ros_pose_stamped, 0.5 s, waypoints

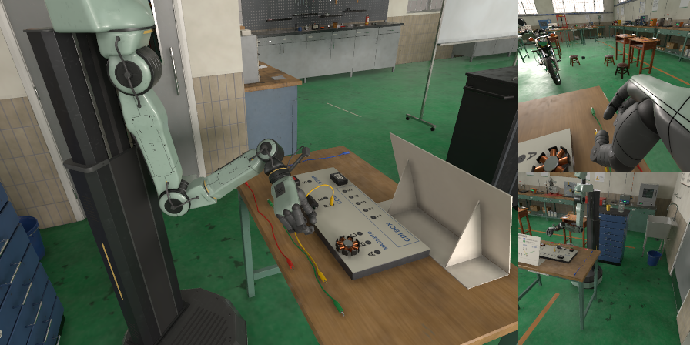R 567 48 127, 63 2 -78, 14 -99 9, 11, tips 22 35 129, 23 78 130, 8 52 89, -14 48 80. Base. Camera 758 -650 700, -40 78 -48, 90 43 -5
pose: {position: {x: 0.5666, y: 0.0476, z: 0.1269}, orientation: {x: 0.939, y: 0.080, z: 0.334, w: 0.019}}
gripper: {position: 0.0110}
thumb: {thumb_x: 0.0219, thumb_y: 0.0348, thumb_z: 0.1287}
index: {index_x: 0.0233, index_y: 0.0779, index_z: 0.1303}
middle: {middle_x: 0.0083, middle_y: 0.0519, middle_z: 0.0892}
ring: {ring_x: -0.0136, ring_y: 0.0484, ring_z: 0.0797}
base: {forward: 0.0000, left: 0.0000, turn_left: 0.000}

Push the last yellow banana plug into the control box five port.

pose: {position: {x: 0.5697, y: 0.0114, z: 0.0355}, orientation: {x: 0.949, y: -0.131, z: 0.284, w: 0.040}}
gripper: {position: 0.0112}
thumb: {thumb_x: 0.0220, thumb_y: 0.0349, thumb_z: 0.1287}
index: {index_x: 0.0228, index_y: 0.0782, index_z: 0.1301}
middle: {middle_x: 0.0083, middle_y: 0.0517, middle_z: 0.0891}
ring: {ring_x: -0.0135, ring_y: 0.0480, ring_z: 0.0795}
base: {forward: -0.0002, left: 0.0000, turn_left: 0.000}
